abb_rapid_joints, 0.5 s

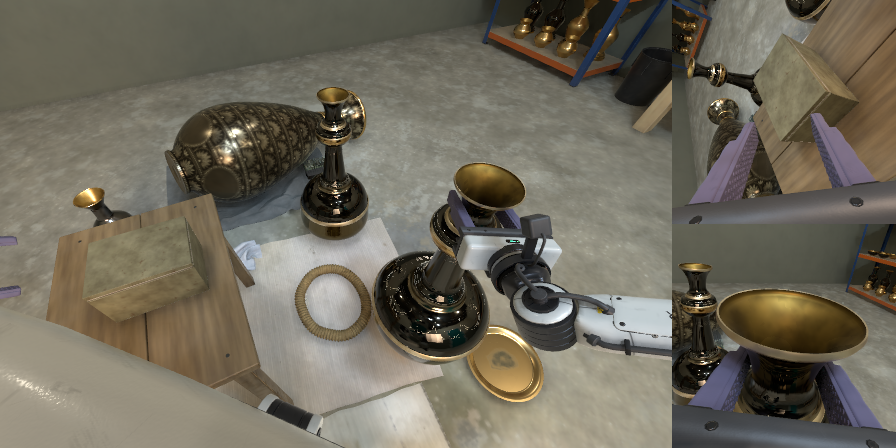R joints 87 33 -125 111 -19 -63 -59, 601 -77 592, 93 29 -24, 30 -95 -1, 64. L joints 132 49 93 107 -105 -103 -54, 195 535 632, 73 -35 -58, -67 -24 -70, 60. Torso joints 26. Head 20 50. Camera 144 26 990, 60 22 -77, 34 -94 0
T_ROB_R: MoveAbsJ [86.5,33.2,-125.1,111.2,-18.9,-63.4,-59.3], vmax, fine, tool0;
T_ROB_R: g_MoveTo 63.8;
T_ROB_L: MoveAbsJ [132.4,49.1,93.5,107.4,-104.7,-103.0,-54.5], vmax, fine, tool0;
T_ROB_L: g_MoveTo 60.0;
Set_torso [25.9];
Set_head [20.2,49.9];

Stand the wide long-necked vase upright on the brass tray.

T_ROB_R: MoveAbsJ [83.4,54.2,-123.0,112.5,-33.2,-50.2,-57.0], vmax, fine, tool0;
T_ROB_R: g_MoveTo 53.6;
T_ROB_L: MoveAbsJ [132.3,49.7,93.8,107.1,-104.6,-102.7,-54.8], vmax, fine, tool0;
Set_torso [28.8];
